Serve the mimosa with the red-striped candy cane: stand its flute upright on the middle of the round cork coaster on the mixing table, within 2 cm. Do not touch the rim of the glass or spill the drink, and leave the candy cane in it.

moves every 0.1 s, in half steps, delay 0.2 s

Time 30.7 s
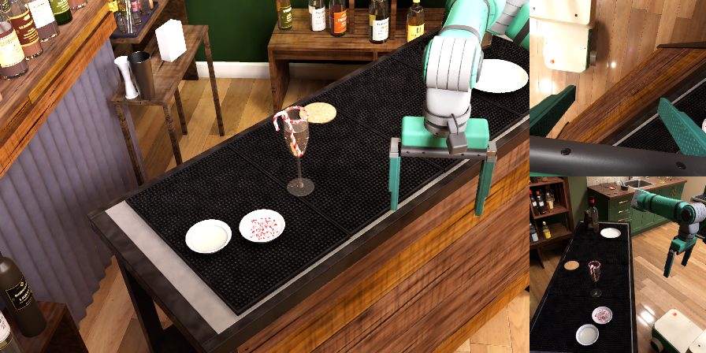C540 R553693444500600500402500518128e596640529

hold
R498500504501502502500
R497500509500506504500
R492498522500512507500
R486496533502520511500
R481496544503526515500
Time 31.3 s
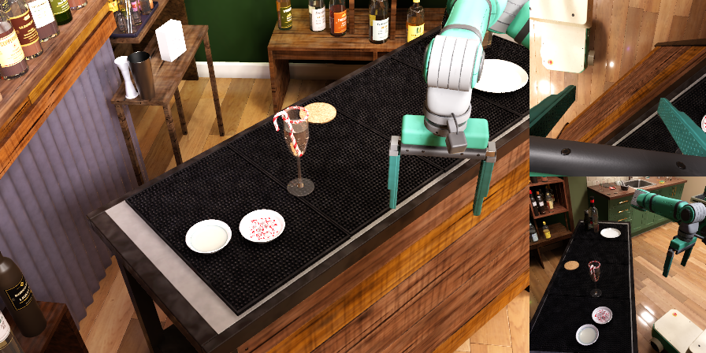C540 R553693446497600500403497523128e598640530

R479496552501530521500
R478496557501532523500
R476496556500534522500
R475496557498534523500
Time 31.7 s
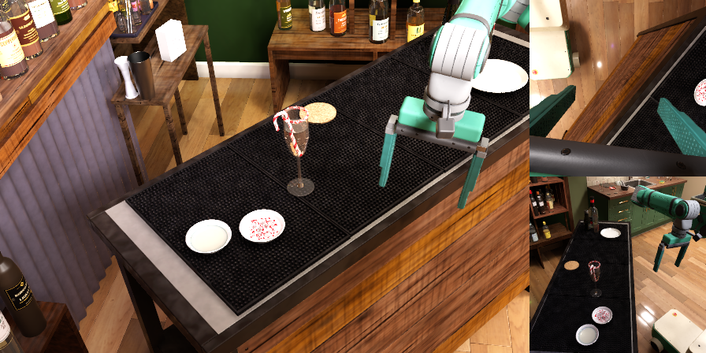C540 R548692456484599504411484543128e607637537

R478496557496532524500
R478496557496532524500e549512532
R478498557494532523500e547516532
R479498556494530523500
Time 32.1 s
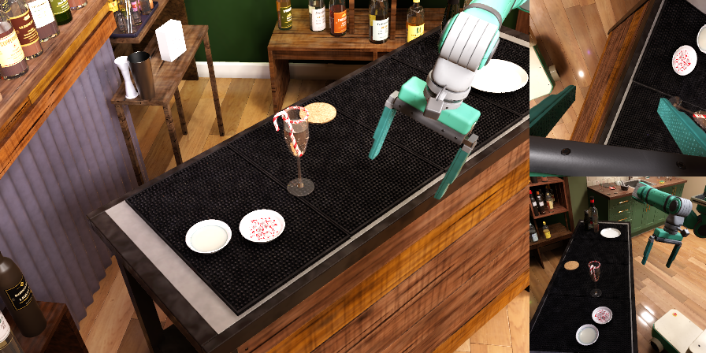C540 R543691469469595507428472564128e618638543

R479496556492530524500
R476496556492530524500
R478498557489530524500
R478498557487528525500
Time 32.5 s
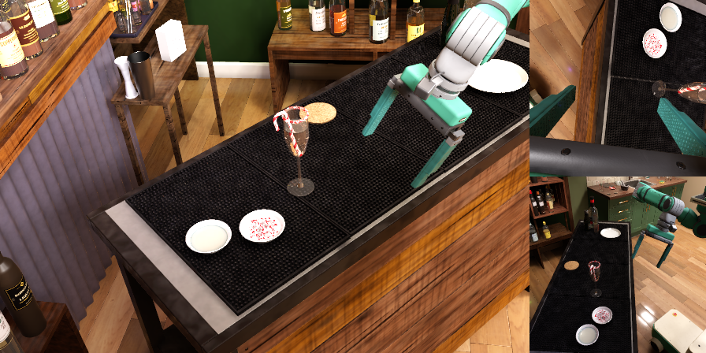C540 R538691481455589510450465580128e629641549

R478498557487528525500
R476500556487528525500
R476500556486528526500e537550524
R476500556484526527500
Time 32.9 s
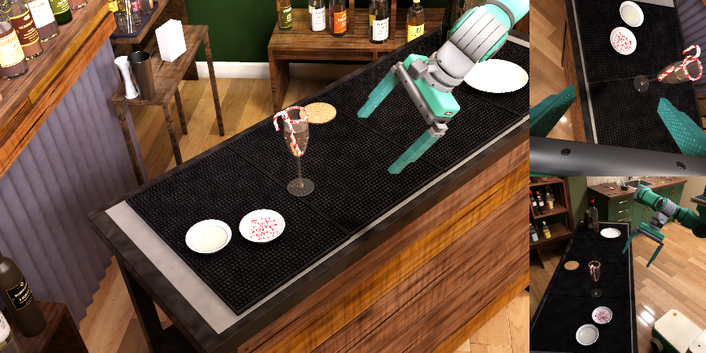C540 R533691493442580513475467591128e638648555

R475500554484524527500
R474502555483524525500
R473502553481524526500
R472504552481522526500
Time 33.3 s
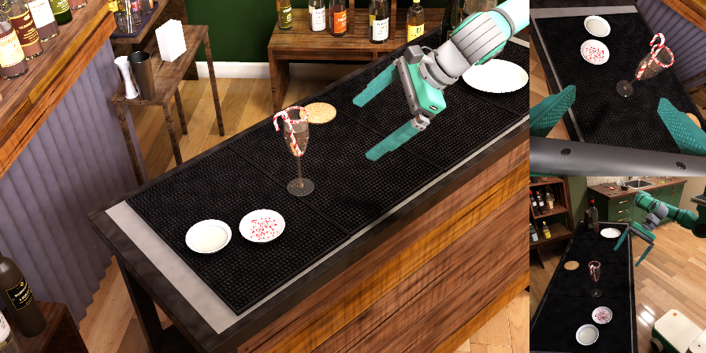C540 R528691504430570516498476597128e646660559

R472506549481520526500
R474504545482518524500
R477504539485516521500
R482504528489510516500
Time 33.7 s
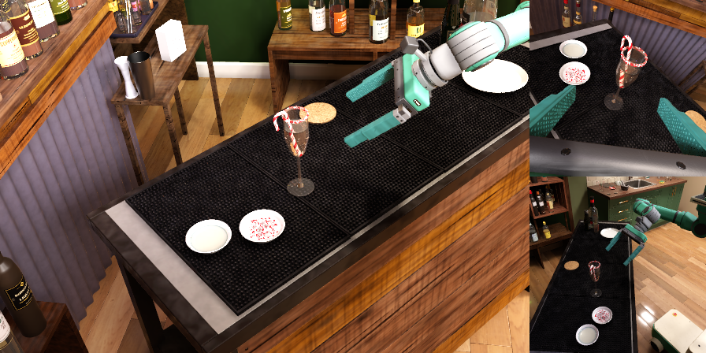C540 R522692515421559518516492598128e650675561

R489504516492506510500
R494500509496504505500
hold
hold
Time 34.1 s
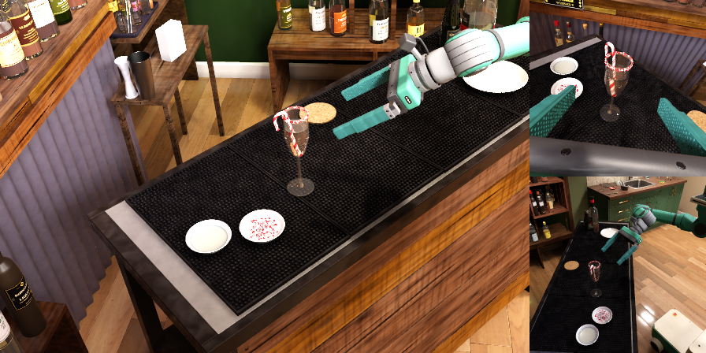C540 R519692519417553519522500598128e652683561

R500502500
R493506500
R479514501
R460528504
R446538509
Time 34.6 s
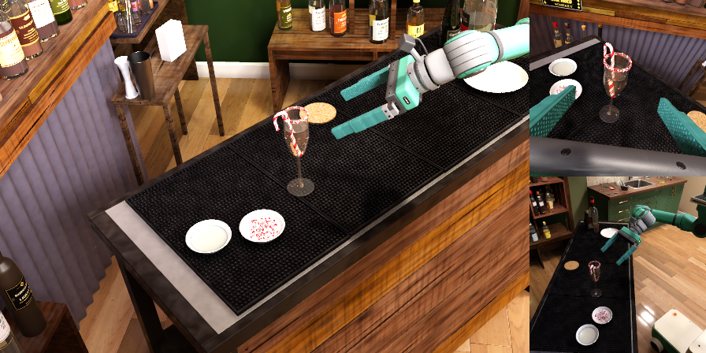C540 R517694519417553519522500598128e650684561

R433548510
R425550513
R428550513
R437542512e461522487
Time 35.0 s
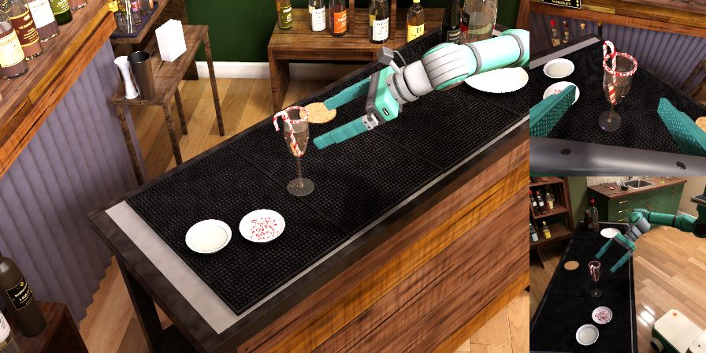C540 R505702521418553519522500598128e640690559

R449534509e469516489
R460526509e475514490
R473518506e484512494
R484510505e491506497
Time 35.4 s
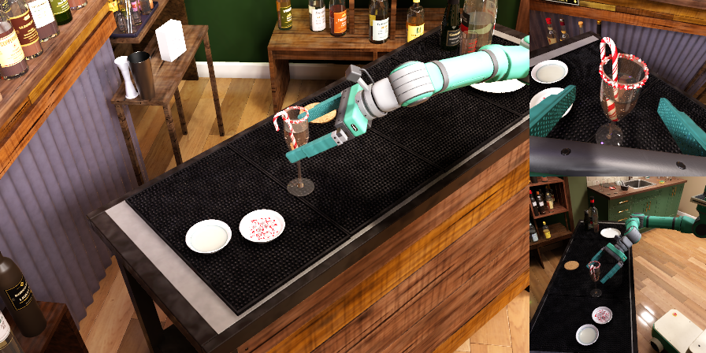C540 R492711523418553519522500598128e633694556

hold
R498500501
hold
hold
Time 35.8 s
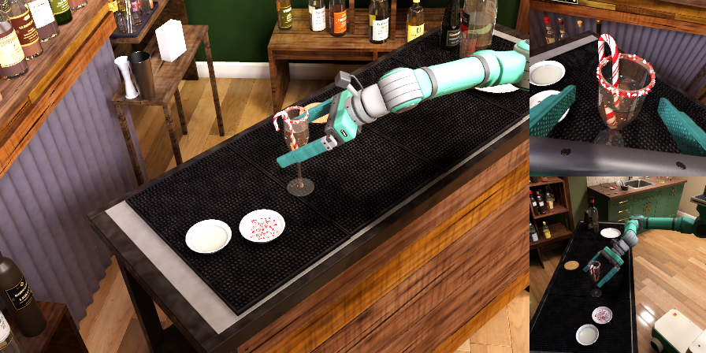C540 R489713524417553519522500598128e632695556

R500498500498500501460
R500498500498500501460
R500500500500500500460
R500500500500500500461
hold
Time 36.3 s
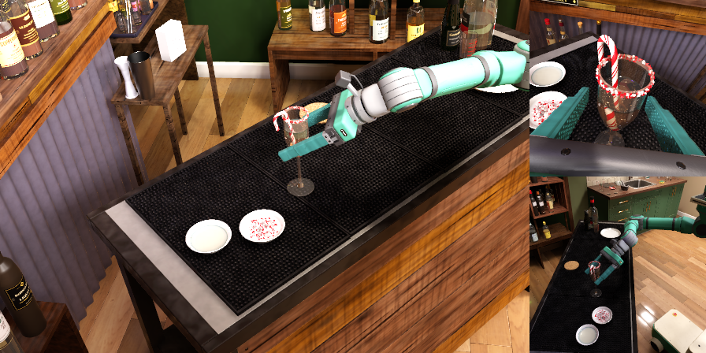C540 R489713524417553519522500598086e632695556

hold
hold
hold
R500492500502502499494
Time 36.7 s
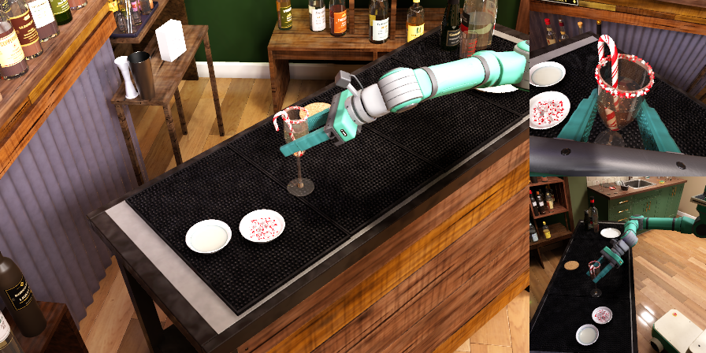C540 R489713524417553518522500598053e632695556

R501482502
R503468512500504500500
R508460531500508500500
R513464556500512500500
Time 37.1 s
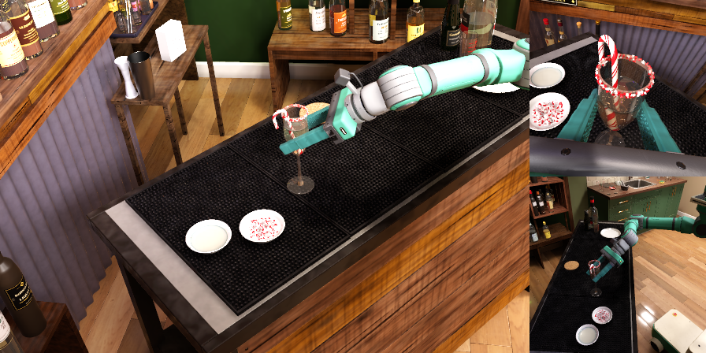C540 R489709525418553520524500597053e631693556

R518472579500512500500
R520482594501514502500e536488512
R522490597501514502500e536490512
R521494596500514500500
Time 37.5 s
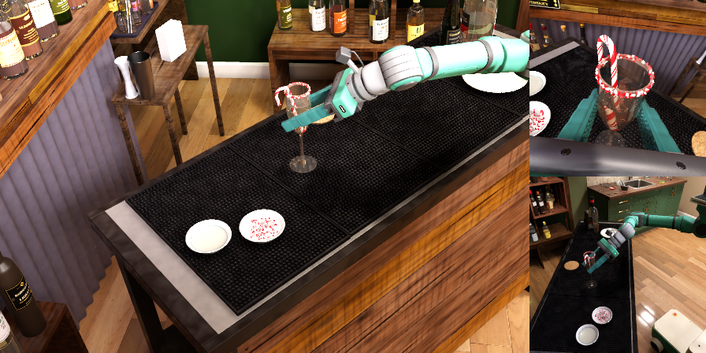C540 R493703541420553528532500595053e636689558

R524496599500516500500
R522496597500516500500
R522496600500516500500
R521498598500514500500
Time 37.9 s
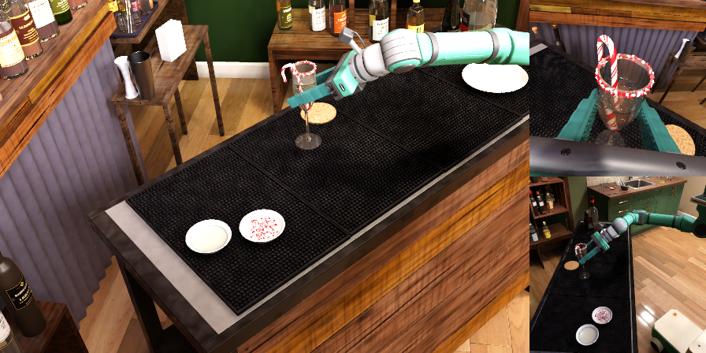C540 R497703561423553536543500590053e643689559

R522500597501514502500e522496505
R524502596501514502500
R522504593500516500500
R520506587500514500500
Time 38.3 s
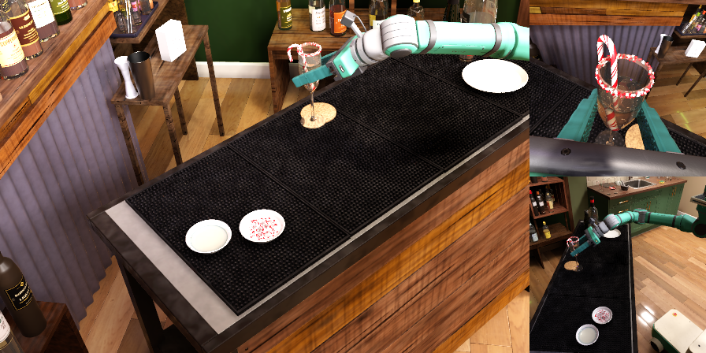C540 R502703582427553544552500586053e647688560

R517508575500512500500
R515514557500510500500
R509520537502508499500
R505520518
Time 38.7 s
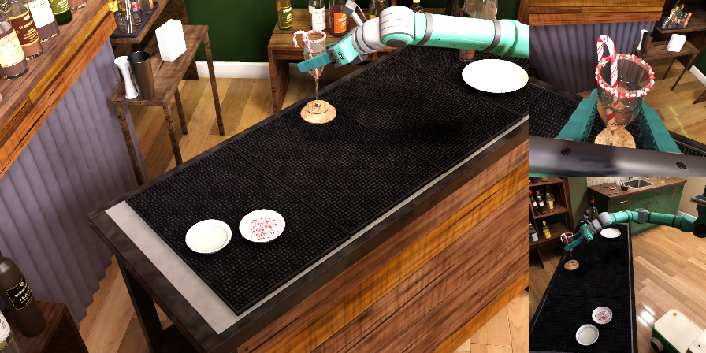C540 R505705598432553550559500581053e648689560

R502514506500502500500
R501506502
hold
hold
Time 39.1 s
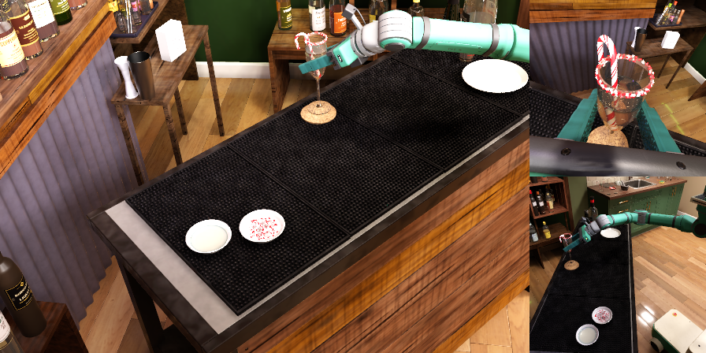C540 R506709601433553552561500579053e648691560

R497498502
R490498507
R482498516
R474498526
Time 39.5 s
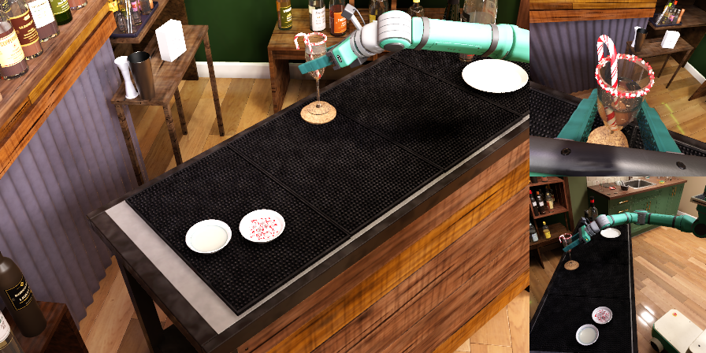C540 R504709602433553552561500579053e647691560

R463498536
R454498539
R453498542
R458498539
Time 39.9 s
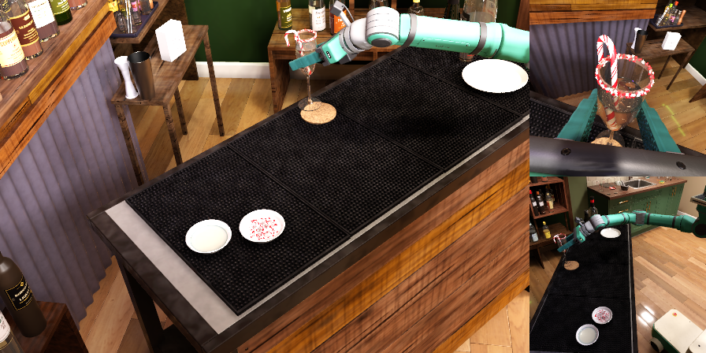C540 R497709609433554551561500579053e639689559

R466498532
R473498525
R480498517
R490500511
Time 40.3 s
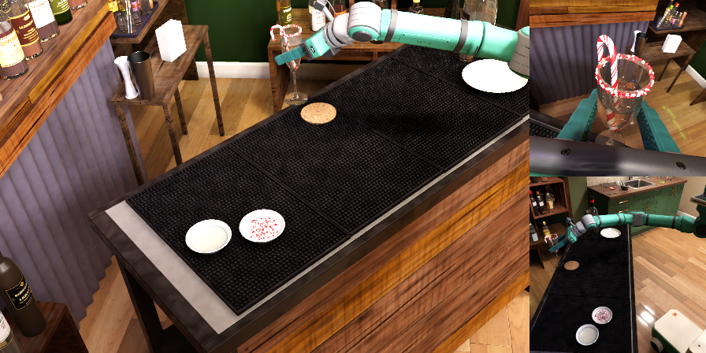C540 R489709616433553551561500579053e630687556

R496498505
hold
hold
hold
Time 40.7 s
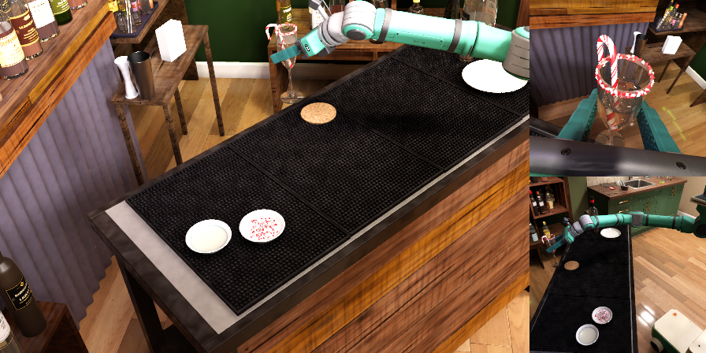C540 R488709617433553552561500579053e628687555

R504498495
R511496491
R520492483
R526490474
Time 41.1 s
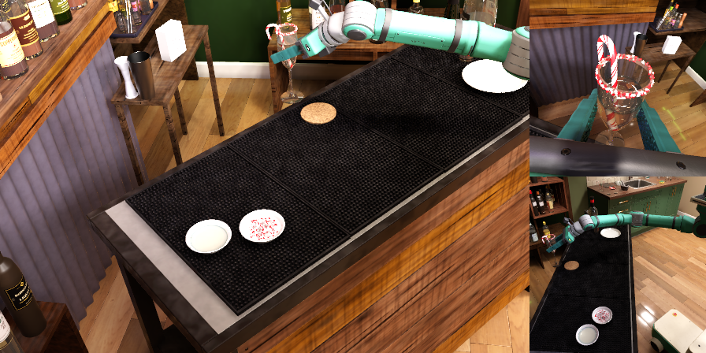C540 R489709617433553552561500579053e629687556

R537492464e545500514
R544494457e555502515
R547498455
R544504457
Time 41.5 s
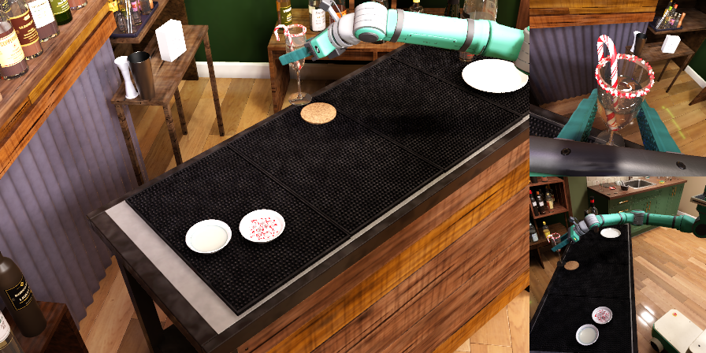C540 R496707609433553552561500579053e638687559

R536506467
R528508473
R517506482
R512502490
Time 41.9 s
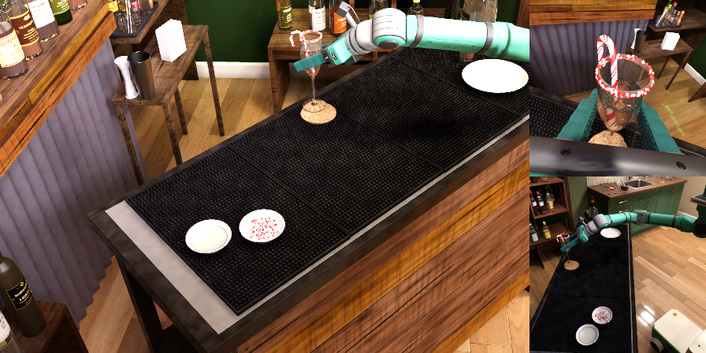C540 R504708602433553552561500579053e647690560

R507500496
hold
hold
hold
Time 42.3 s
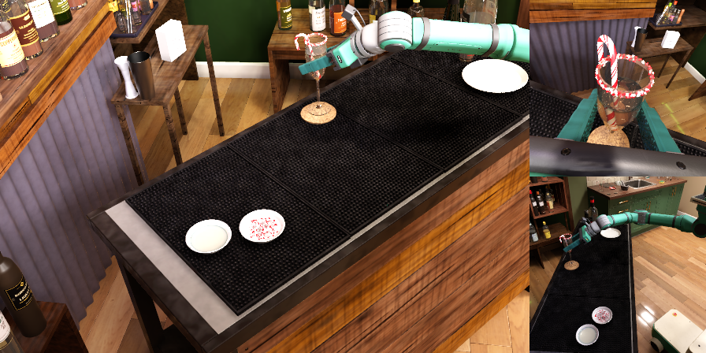C540 R506709600433553552561500579053e648691560

hold
R500504500
R500508500
R500510500
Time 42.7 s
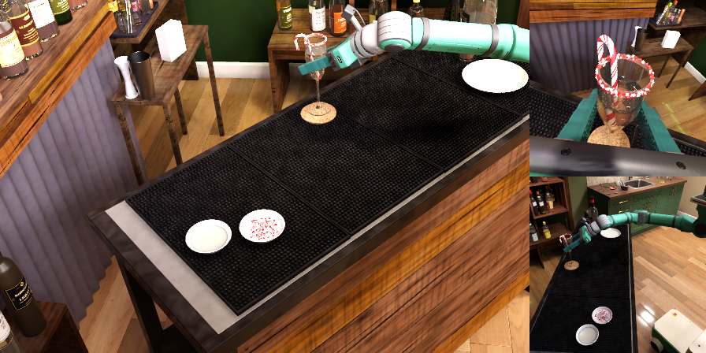C540 R506709600433553552561500579053e648691560

R500510500
R500508500
hold
hold
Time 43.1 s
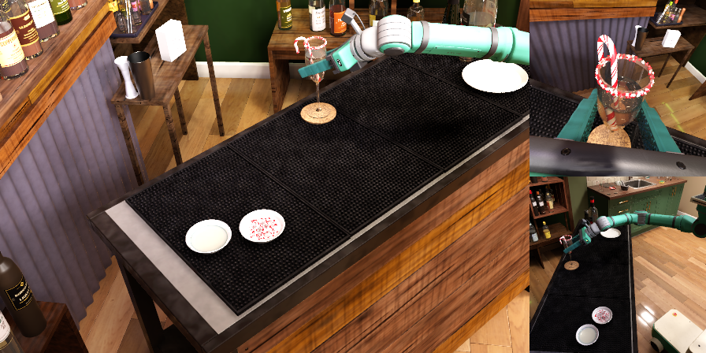C540 R505711600433553552561500579053e648692560

R500502500500500500523
hold
hold
hold
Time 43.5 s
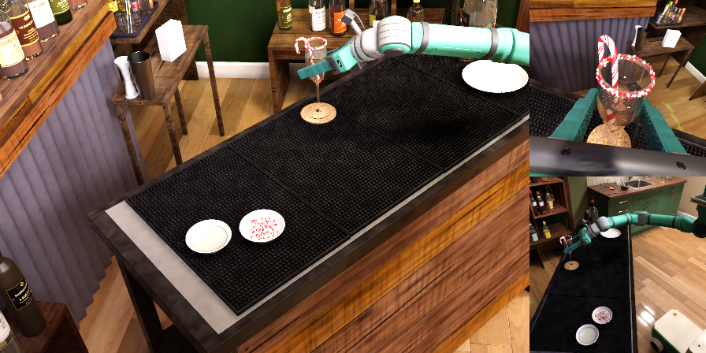C540 R505712600433553552561500579076e648693560

R502498499500500500526
R507494496
R515488490500500500526
R524482482
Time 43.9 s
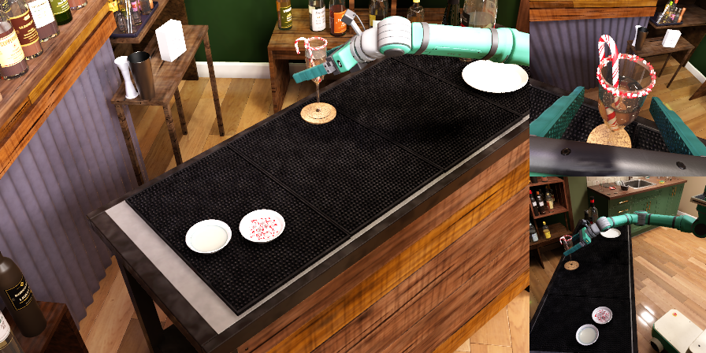C540 R506711600433553552561500579102e649693560

R535472473
R547464465
R554456458e547476506
R559452455
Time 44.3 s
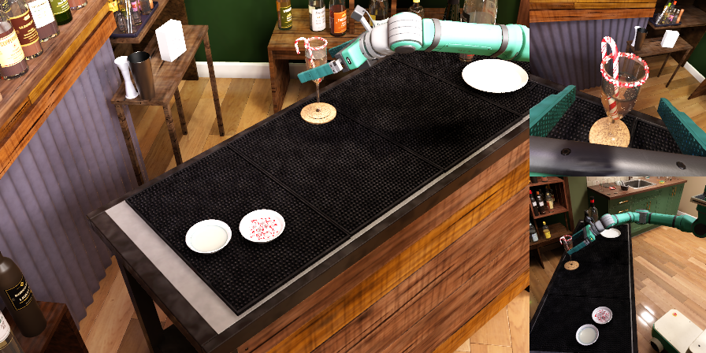C540 R515705593433553552561500579128e655691561

R559452455
R550460460
R540468469
R526480481
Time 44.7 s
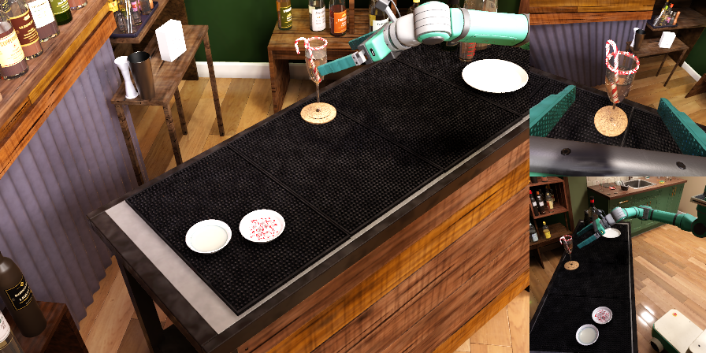C540 R525696585433553552561500579128e665686562

R514490489
R506496494
hold
hold
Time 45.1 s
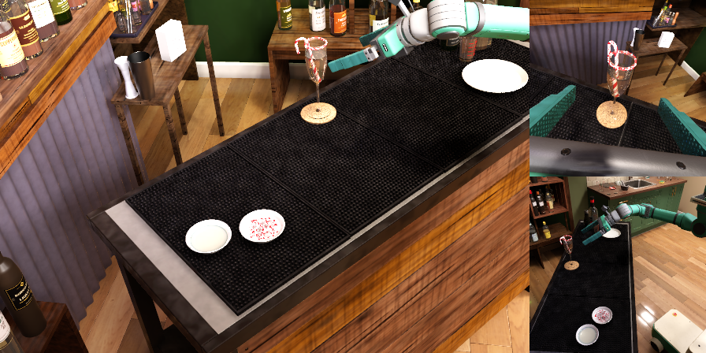C540 R529693582433553552561500579128e668685562

hold
hold
hold
hold
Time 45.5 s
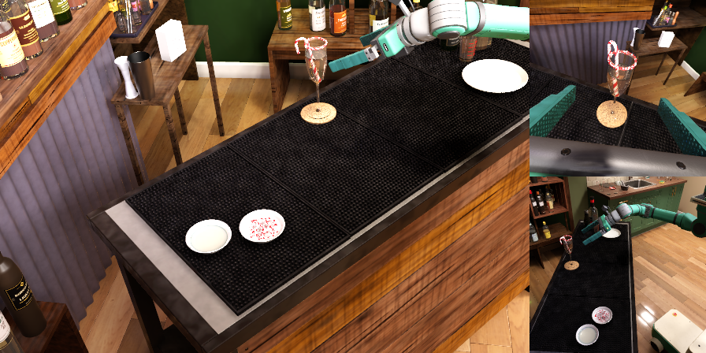C540 R529693582433553552561500579128e668685562

hold
hold
hold
hold
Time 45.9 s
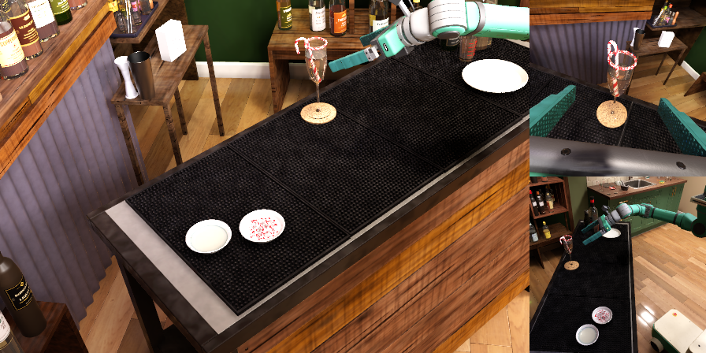C540 R529693582433553552561500579128e668685562

hold
hold
hold
hold
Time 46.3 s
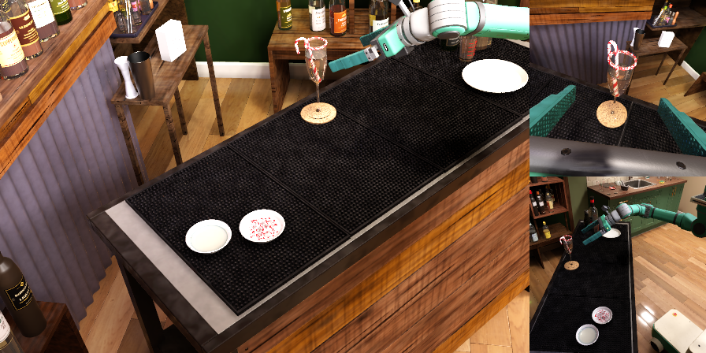C540 R529693582433553552561500579128e668685562

hold
hold
hold
hold
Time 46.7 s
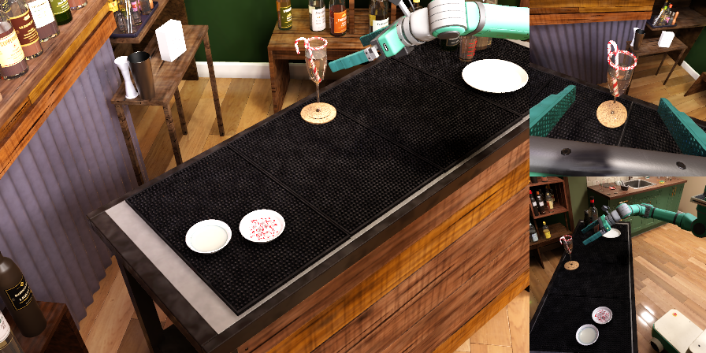C540 R529693582433553552561500579128e668685562

done
